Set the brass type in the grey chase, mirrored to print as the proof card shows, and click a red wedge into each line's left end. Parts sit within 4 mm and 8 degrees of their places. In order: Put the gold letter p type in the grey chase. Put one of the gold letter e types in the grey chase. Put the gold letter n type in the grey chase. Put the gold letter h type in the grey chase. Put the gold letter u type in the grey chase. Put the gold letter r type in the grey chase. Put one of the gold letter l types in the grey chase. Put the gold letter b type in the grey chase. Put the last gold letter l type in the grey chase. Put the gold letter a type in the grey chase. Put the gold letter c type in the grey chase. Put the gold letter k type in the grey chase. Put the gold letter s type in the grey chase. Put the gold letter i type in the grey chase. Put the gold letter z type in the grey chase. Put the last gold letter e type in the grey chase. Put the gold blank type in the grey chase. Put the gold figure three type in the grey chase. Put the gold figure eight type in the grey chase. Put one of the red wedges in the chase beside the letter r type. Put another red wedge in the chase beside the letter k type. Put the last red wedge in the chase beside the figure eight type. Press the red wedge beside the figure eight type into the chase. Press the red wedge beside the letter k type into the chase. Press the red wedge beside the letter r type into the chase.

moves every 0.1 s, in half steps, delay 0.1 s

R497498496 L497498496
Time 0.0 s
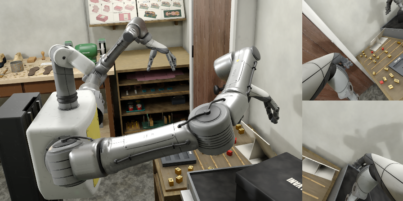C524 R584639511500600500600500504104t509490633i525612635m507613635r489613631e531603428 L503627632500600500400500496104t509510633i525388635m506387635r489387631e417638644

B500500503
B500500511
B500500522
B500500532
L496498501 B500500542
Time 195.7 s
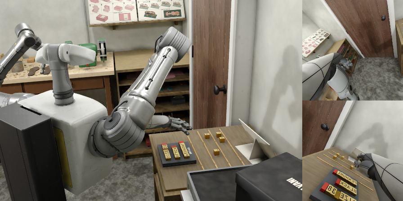C524 R508683561531594513594467511039t530601605i527650610m504662614r481650613e515576541 L365627650500600500437500422104t509510633i525388635m506387635r489387631e299638594

Rt498489499i491460526m499449522r501478513
Rt496471494i490422529m500405500r504425512
Rt493450485i494417515m502403465r507399476
Rt495458484i499443502m503439449r507421450
Ri502466496r504468450
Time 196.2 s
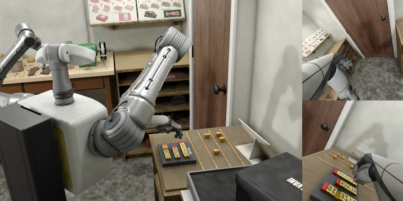C524 R508683561531594513594467511000t523557593i517565638m506551597r488548597e515576541 L365627650500600500437500422104t509510633i525388635m506387635r489387631e299638594

Rt499492494i501486497m501497488
Rt500496498i500495499m501499494r500500492
R500502500t500498499i500498499m500500495r500500497
R494510511
R485520527e480520524
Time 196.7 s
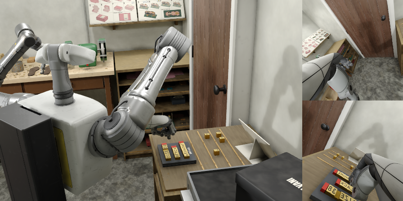C524 R507683562531594513594467511000t523548587i519552634m507547581r489543572e514578542 L365627650500600500437500422104t509510633i525388635m506387635r489387631e299638594

R476534547i500498500e470532536
R472542558
R476534547
R485524529i500501500
R494520511
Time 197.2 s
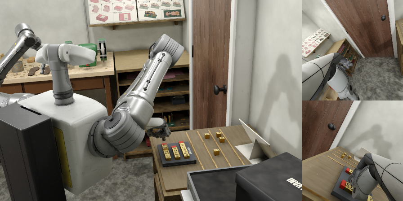C524 R501692574532594513594467511000t523548587i519550634m506547580r489543572e508586550 L365627651500600500437500422104t509510633i525388635m506387635r489387631e299638594

R498522500
R498522498
R498524498
R497524496i499504502
R497534496
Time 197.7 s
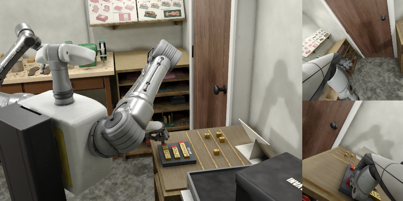C524 R500697575532594514594466511000t523548587i519552634m506547580r489543572e506591553 L364627650500600500437500422104t509510633i525388635m506387635r489387631e299638594

R502538498
R506540497i500499500
R507542497
R510538498i501495499
R506502501500500500500i501493498 L506500501
